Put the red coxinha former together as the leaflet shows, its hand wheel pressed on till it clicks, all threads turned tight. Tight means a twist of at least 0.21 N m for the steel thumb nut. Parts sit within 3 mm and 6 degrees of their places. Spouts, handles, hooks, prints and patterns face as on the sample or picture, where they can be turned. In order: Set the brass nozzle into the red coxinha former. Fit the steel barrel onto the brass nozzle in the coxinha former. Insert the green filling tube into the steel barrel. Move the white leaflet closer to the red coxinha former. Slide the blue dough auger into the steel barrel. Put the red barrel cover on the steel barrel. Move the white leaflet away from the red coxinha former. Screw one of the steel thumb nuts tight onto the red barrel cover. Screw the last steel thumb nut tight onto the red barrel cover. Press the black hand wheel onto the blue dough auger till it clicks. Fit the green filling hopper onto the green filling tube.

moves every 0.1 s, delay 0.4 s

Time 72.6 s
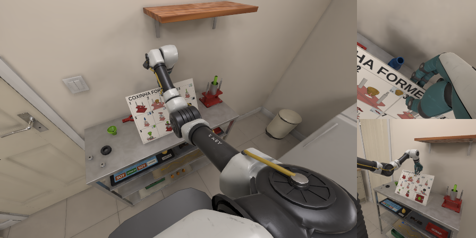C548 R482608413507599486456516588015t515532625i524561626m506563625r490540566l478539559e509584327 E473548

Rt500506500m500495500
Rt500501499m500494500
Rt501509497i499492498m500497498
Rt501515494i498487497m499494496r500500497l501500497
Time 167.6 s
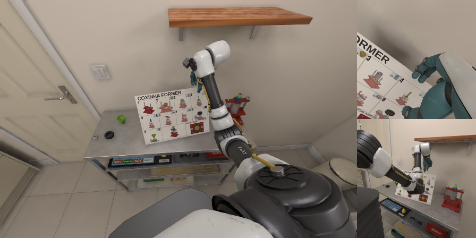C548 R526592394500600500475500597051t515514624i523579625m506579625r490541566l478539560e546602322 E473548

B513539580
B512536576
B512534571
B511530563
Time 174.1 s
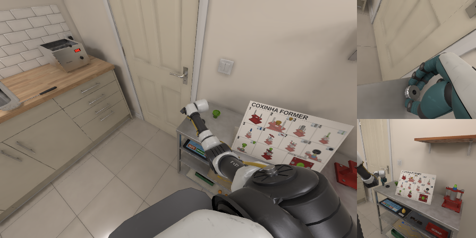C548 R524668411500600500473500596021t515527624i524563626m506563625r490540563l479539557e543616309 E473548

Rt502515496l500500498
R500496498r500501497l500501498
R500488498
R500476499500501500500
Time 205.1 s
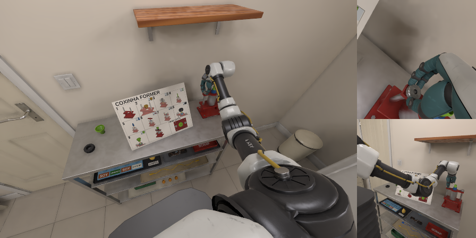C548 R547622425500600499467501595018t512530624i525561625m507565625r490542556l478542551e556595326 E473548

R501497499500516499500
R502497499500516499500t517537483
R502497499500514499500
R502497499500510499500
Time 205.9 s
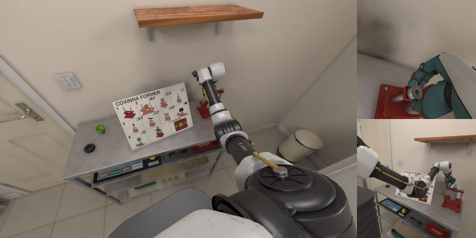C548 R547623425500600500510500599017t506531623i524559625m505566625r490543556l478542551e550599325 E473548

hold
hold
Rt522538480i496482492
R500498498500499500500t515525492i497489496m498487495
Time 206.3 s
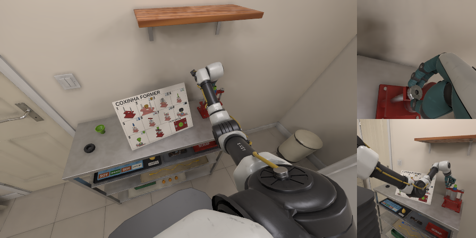C548 R547623425500600500512500599017t506531623i524559625m507566625r490543556l478542551e550599324 E473548

R501498498500493499500t494504499i500499500m500497500
R502497496499488499500t481478507i501505501m501504501
R503498495500487499500t483476506i502508501m501507501
R505499495500488499500t486470505i501511500m501510500r500499501l500499501
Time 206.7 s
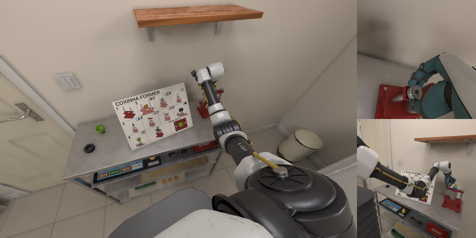C548 R546623425499600501511500599005t526541621i523557624m507565625r490543556l478542551e550599324 E473548

R507502494499492499500t485456504i500521501m500519500r500497503l500500503
Rt486442499i500530501m500528500r500498506l500499504
R502502499t494460496i499524500m499520499r500499504l501497504
R497495500500499500500t504490499m499510499r500500503l501498505
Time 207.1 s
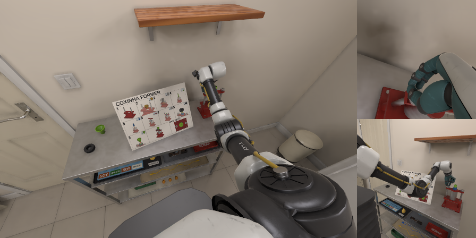C548 R546621426500600501496499600006t522544619i524562625m507568626r490543556l478542551e553598324 E473548

R496485499t506508502r500501504l500500503
R497474497500499500500t505511503l500500503
R498466493500498500500r500501503
R495464485500496500500r500500502
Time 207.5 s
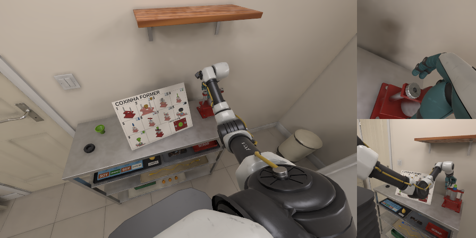C548 R547623426500600500491500600091t509488621i524592626m507594625r490540561l478540555e552598325 E473548

R491466475500495500500
R487468467500495500500r500499501
R484469461500494500500
R483469458500494500500
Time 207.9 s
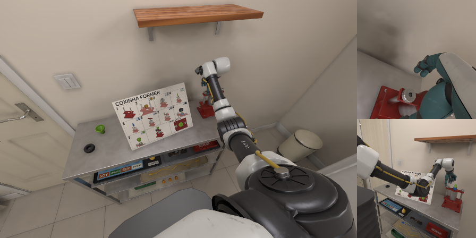C548 R547613424500600500489500599081t514498624i524594625m506594625r490541565l478539559e555595326 E473548

R484471460499494500500
R486475466499495500500
R489480474499496500500
R492486482
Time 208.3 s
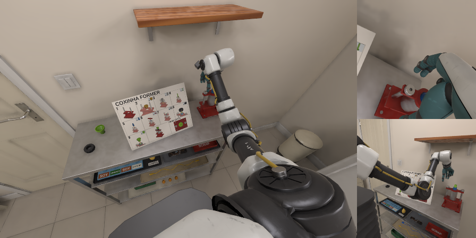C548 R541601412501600501482499598081t515499624i524594625m506594625r490540566l478539559e560598323 E473548

R496492490
R498496496
hold
hold
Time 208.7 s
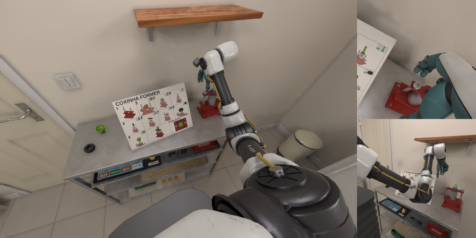C548 R537593400501600501476500597081t515499624i524594625m506594625r490540566l478539559e562599322 E473548

hold
B500501504
B500502513
R499498498500499500500 B499503524
B499505535
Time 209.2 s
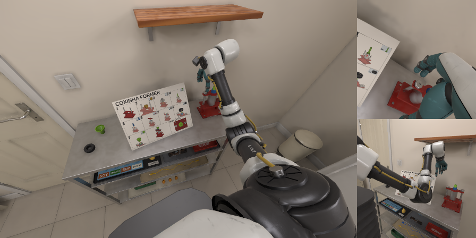C548 R536592399501600500476500597081t515499624i524594625m506594625r490540566l478539559e562599322 E473548

B498507545
R498498499 B498509555
B497509563
B497510570
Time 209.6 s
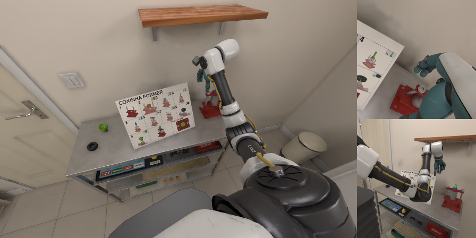C548 R536592399501600500475500597081t515499624i524594625m506594625r490540566l478539559e560599322 E473548

B497511576
B497512580
B497512582
B497513584
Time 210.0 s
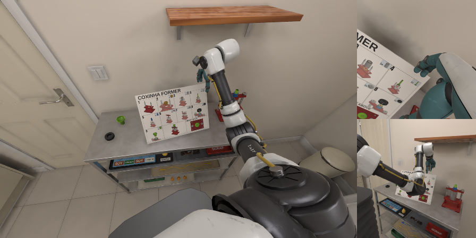C548 R536592399501600500475500597081t515499624i524594625m506594625r490540566l478539559e559599323 E473548

B497513583
B496512583
B496511579
B497511574
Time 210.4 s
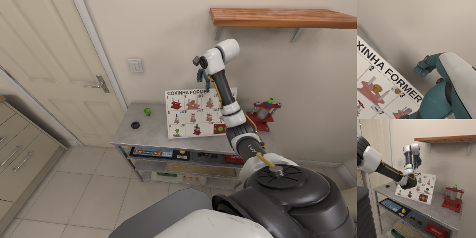C548 R536592399501600500475500597081t515499624i524594625m506594625r490540566l478539559e559599323 E473548

B498510566
B498509559
B498508552
B498506542
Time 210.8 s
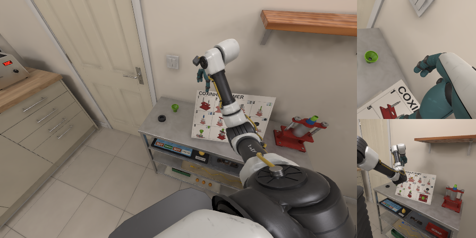C548 R536592399501600500475500597081t515499624i524594625m506594625r490540566l478539559e560599323 E473548

B498504530
B499503520
hold
hold
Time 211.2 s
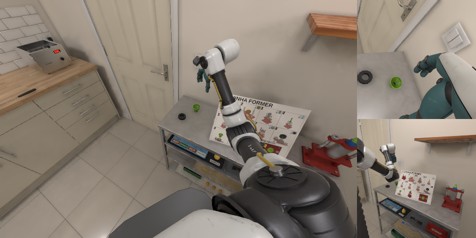C548 R536592399501600500475501597081t515499624i524594625m506594625r490540566l478539559e561599322 E473548

hold
hold
hold
hold
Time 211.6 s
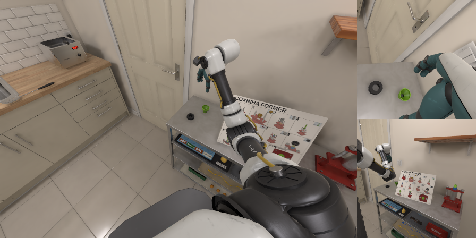C548 R536592399501600500475500597081t515499624i524594625m506594625r490540566l478539559e563599322 E473548

R497507501
R496518505
R493533510
R491541512
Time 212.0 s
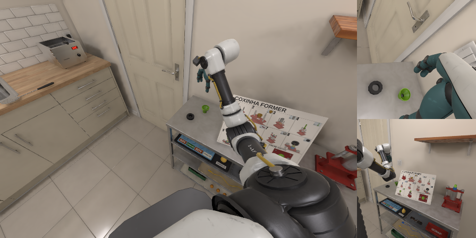C548 R536592399501600500475500597081t515499624i524594625m506594625r490540566l478539559e562599322 E473548

R489548513
R489550513
R489551513
R489551513
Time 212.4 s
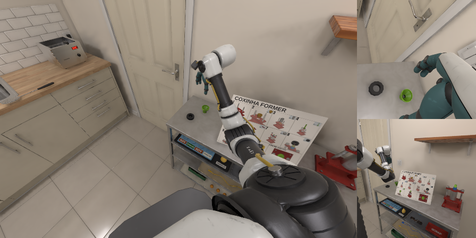C548 R534601402500600500475501597081t515499624i524594625m506594625r490540566l478539559e559603319 E473548

R489551513501499500500
R489551513
R490553511
R492552509
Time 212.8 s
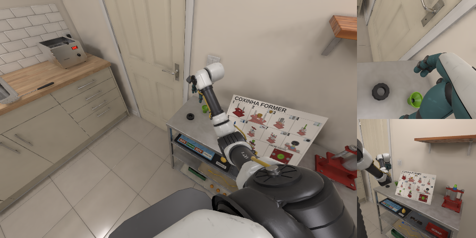C548 R530621408501600499475501597081t515499624i524594625m506594625r490540566l478539559e553609315 E473548

R495547505
R496542503
R498532501
R499523499
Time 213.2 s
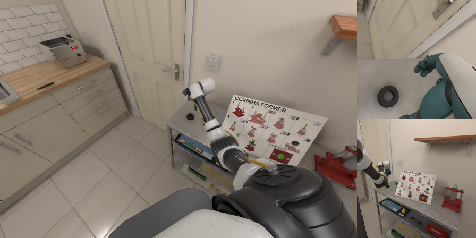C548 R527642413500600499474501597081t515499624i524594625m506594625r490540566l478539559e546612313 E473548

R500511499
hold
R500498499
hold
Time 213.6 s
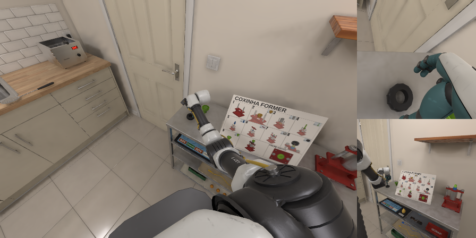C548 R525658415500600500474500597081t515499624i524594625m506594625r490540566l478539559e543613312 E473548

hold
R499505498t500507500i500494500m500495500
R499513498
R499518497t500506500i500494500m500495500
R500516498t500506500i500494500m500495500
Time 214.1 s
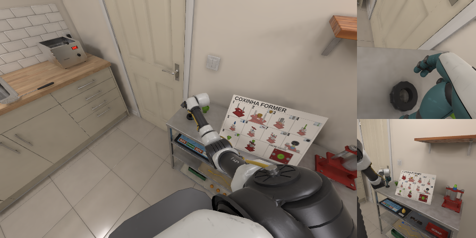C548 R526660415500600500474500597081t515499624i524594625m506594625r490540566l478539559e543613312 E473548

R500510498500500501500t500506500i500494500m500495500
Rt500506500i500494500m500495500
Rt500505500i500495500m500495500
Rt500504500i500495500m500495500
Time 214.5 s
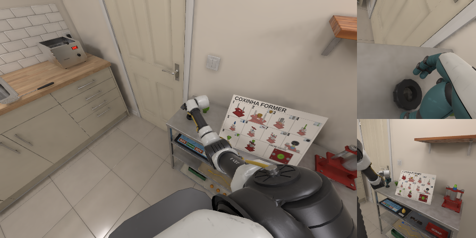C548 R526665414500600500474500597068t515505624i524587625m506589625r490540566l478539559e542613312 E473548

Rt500504500i500495500m500495500
Rt500499500i500501500m500495500
Ri500501500m500495500
Rt501507500i500497500m500498500
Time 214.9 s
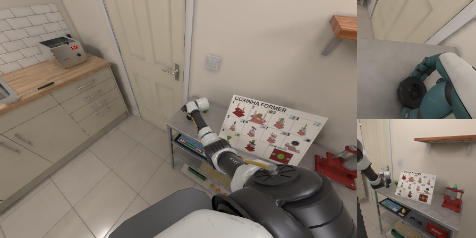C548 R526668414499600500474500597055t515512624i524581625m506583625r490540566l478539559e542613312 E473548

Rt502522497i499489499m500493498r500500497l501500498
Rt503535493i499483498m500487497
Rt503535492i498483497m500484496r500500497l501501497
Rt502535491i498481496m499482495r500500497
Rr500500497l501500498
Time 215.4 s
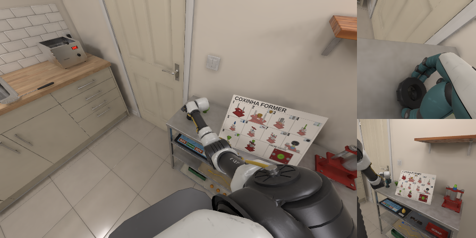C548 R526668414500600500474500597052t515513624i524579625m506579625r490540566l478539559e542613312 E473548

R499492498t503535491r500500497l500500498
R499482498r500500497l500500498
R501467499
R504454500r500501497l500501498
R508444500
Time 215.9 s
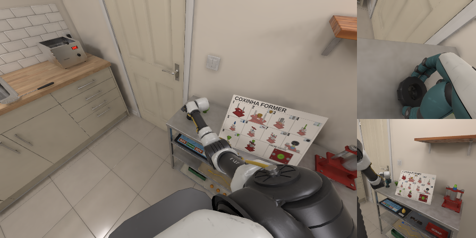C548 R526668414500600500474500597049t514514624i524578625m506579625r490540561l479540555e542613312 E473548

R513441500
R518440501r500501499l500501498
R521441501500499500500
R523441501
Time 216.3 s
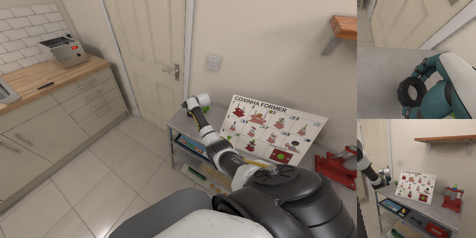C548 R527655414500600500474500597049t515514624i524578625m505579625r490540558l479541553e546613312 E473548

R523442501t503536490r499501499
R524443501
R524442502
R523445501
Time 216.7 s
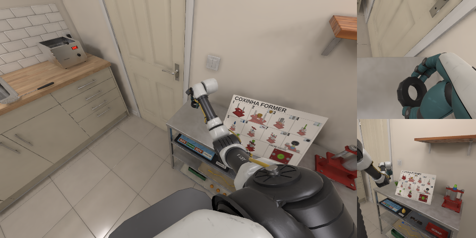C548 R534633415500600500474500596049t515514624i524578625m505578625r490541557l478542551e554607317 E473548

R520449501
R516458500
R512467500
R508478499
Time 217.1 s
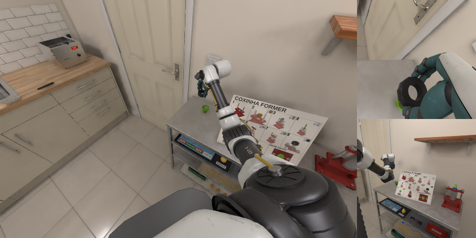C548 R543611416500600500473500596049t515514624i524578625m505579625r490542556l478542551e561597323 E473548

R504488499
hold
R500498499500499500500
hold
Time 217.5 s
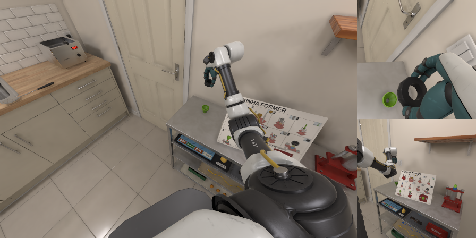C548 R549596416500600500473500596049t515514624i524578625m505579625r490542556l478542551e564590327 E473548

R499498498
hold
B500499495
B500497486
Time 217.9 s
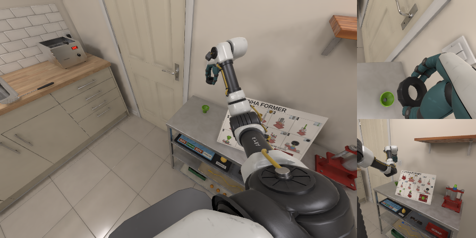C548 R550595417500600500473500596049t515514624i524578625m505579625r490542556l478542551e564590327 E473548

B499494474
B499492463
B498489454
B498487445
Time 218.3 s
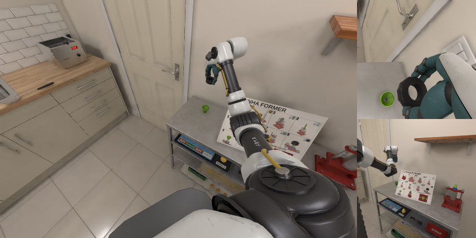C548 R550595416500600500472500596049t515514624i524578625m505579625r490542556l478542551e565590326 E473548

Rt502535490m501482495r500501500 B497486437
B497485430
B497483425
B497482420
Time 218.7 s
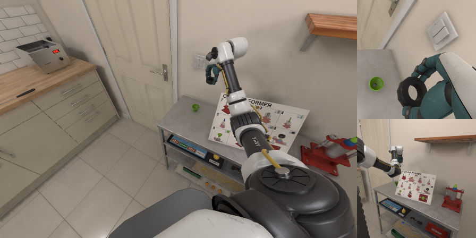C548 R550595416500600500472500596049t515514624i524578625m505579625r490542556l478542551e568590325 E473548

B496481416
B496482416
B496482417
B496482418
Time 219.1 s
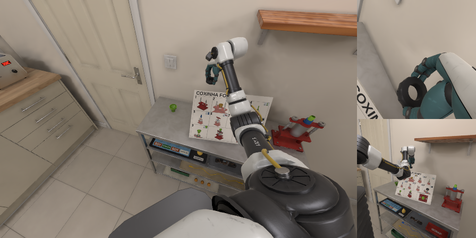C548 R550595416500600500472500596049t514514624i524578625m507579625r490543556l478542551e568590325 E473548

B497482422
Rt504535491 B497483425
B497485432
B497487439
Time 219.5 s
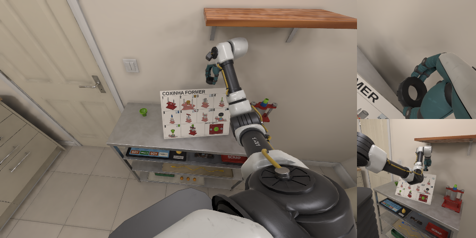C548 R550595416499600500472500596049t513514624i524578625m507579625r490543556l478542551e567590325 E473548

B498488447
R499497498500500499500 B499490456
B499492466
Rt505536491 B499495477
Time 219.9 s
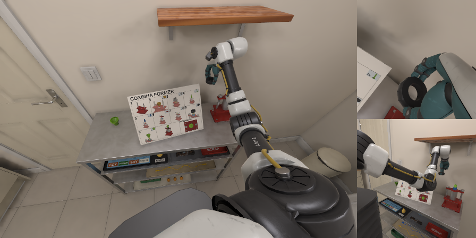C548 R549595416499600500472500596049t514514624i524578625m507579625r490543556l478542551e566590325 E473548

B499498489
hold
hold
hold
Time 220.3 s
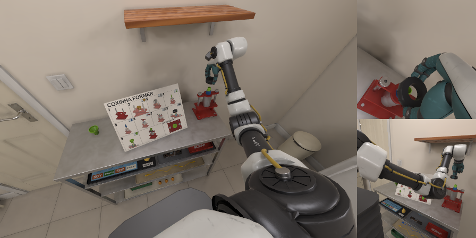C548 R549595417500600500472500596049t514514624i524578625m507579625r490543556l478542551e564590327 E473548

hold
hold
hold
hold
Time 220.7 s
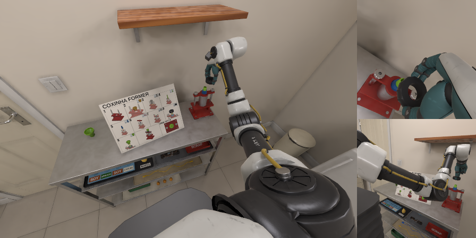C548 R550595417500600500472500596049t515514624i524578625m507578625r490543556l478542551e563590327 E473548

hold
R497502505
R495508512
R493515518500499500500
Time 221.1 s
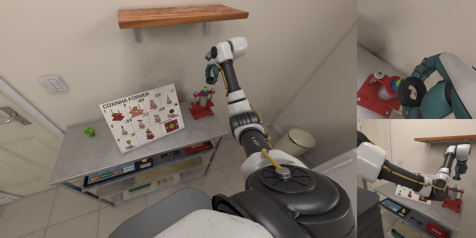C548 R550595417500600500472500596049t515514624i524578625m507578625r490543556l478542551e564590327 E473548

R492519521
R493523518501498500500
R494525513
R497524506
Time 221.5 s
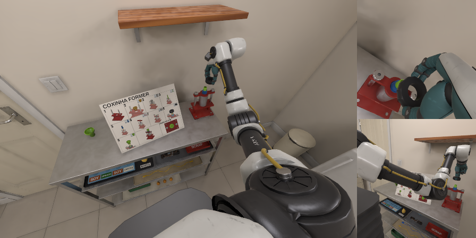C548 R549597420500600500472500596049t515514624i524578625m507578625r490543556l478542551e559589329 E473548

R499521502
R500517500
R499513499
R499507498
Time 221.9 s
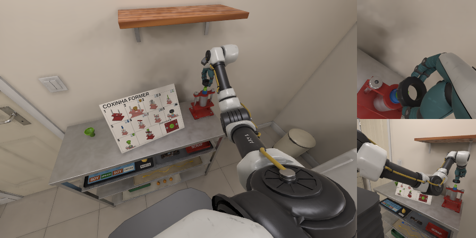C548 R547607427500600500470500595049t515514624i524578625m507578625r490543556l478542551e555589330 E473548

hold
R499498498
hold
hold
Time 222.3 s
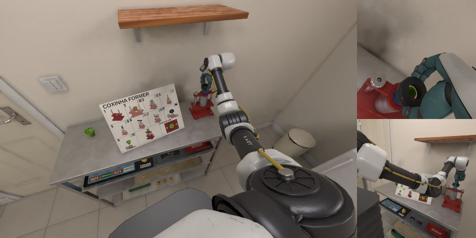C548 R547614428500600500470500595049t515514624i524578625m507578625r490543556l478542551e554591329 E473548

Rt506549481i497474493m499476491
R499499498t507554477i497471492m498473490
R499501498t507556475i496469491m498471489
R499503498
R500504498i496468491m500470489
R500505498
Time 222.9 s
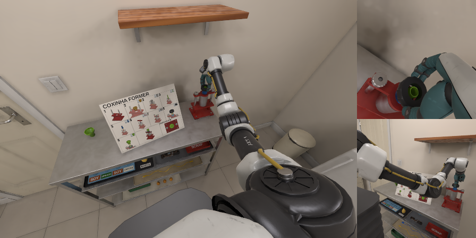C548 R547615427500600500470500595049t515514624i525578625m507578625r490543556l478542551e554591329 E473548

R500505498
R499504498
R499504498
R499504498
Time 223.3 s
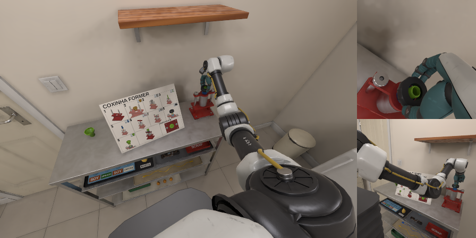C548 R547617427500600500470500595048t516515624i523578625m506578625r490543556l478542551e555592328 E473548

R500504498
R499504498
R500504498
R499506498
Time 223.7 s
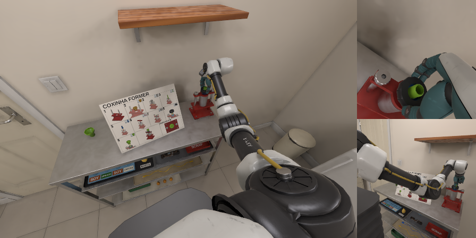C548 R547619427500600500470500595048t516514624i523577625m506578625r490543556l478542551e555593328 E473548

R500508498
R499511499
R500513499t505556475i498469491m499471489
R500515498
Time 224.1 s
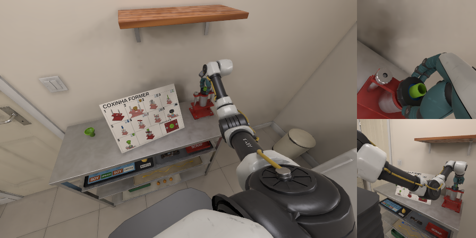C548 R547620428500600501470499595048t516514624i523577625m506578625r490543556l478542551e555593328 E473548

R500517498
R499519498
R499521498
hold
